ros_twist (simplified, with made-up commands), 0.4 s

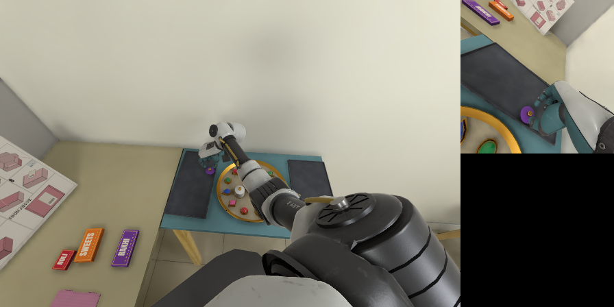R 538 -281 830, 0 0 -100, 65 76 0, 13, tips 15 27 124, 15 67 125, 6 44 74, -10 40 66, -22 39 59. Base. Head -36 50. Camera 55 -49 1547, 52 -37 -77, -58 -81 0

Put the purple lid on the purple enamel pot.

twist: {linear: {x: 0.000, y: -0.001, z: -0.037}, angular: {x: -0.03, y: 0.00, z: 0.00}}
gripper: {position: 0.013}
thumb: {thumb_x: 0.000, thumb_y: 0.000, thumb_z: 0.000}
index: {index_x: 0.000, index_y: 0.000, index_z: 0.000}
middle: {middle_x: 0.000, middle_y: 0.000, middle_z: 0.000}
ring: {ring_x: 0.000, ring_y: 0.000, ring_z: 0.000}
little: {little_x: 0.000, little_y: 0.000, little_z: 0.000}
cmd_vel: {linear: {x: 0.000, y: 0.000}, angular: {z: 0.000}}
head: {pan: 0.00, tilt: 0.00}
